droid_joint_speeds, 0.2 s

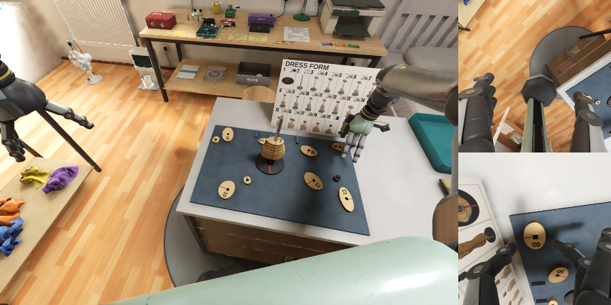R joints 91 53 -128 47 -59 30 -63, 541 -594 57, 4 9 -99, -91 43 0, 57, tips 0 -38 145, 23 103 129, 0 37 146, -23 102 129. L joints 139 46 -134 101 -79 30 -112, 495 343 333, 1 1 -100, 40 -92 0, 126, tips 0 76 145, 23 -74 147, 0 -74 147, -23 -74 147. Torso joints 738. Base. Camera 99 -15 681, 60 -11 -79, -19 -98 0

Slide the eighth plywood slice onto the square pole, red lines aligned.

[-0.24, -0.10, 0.02, -0.19, 0.17, 0.08, 0.03, 0.61, 0.000, 0.023, 0.000, 0.000, 0.000, 0.000, 0.000, -0.027, 0.000, 0.000, 0.000, 0.000, 0.00, 0.00, 0.00, 0.00, 0.00, 0.00, 0.00, 0.00, 0.000, 0.000, 0.000, 0.000, 0.000, 0.000, 0.000, 0.000, 0.000, 0.000, 0.000, 0.000, 0.000, 0.000, 0.000, 0.00]
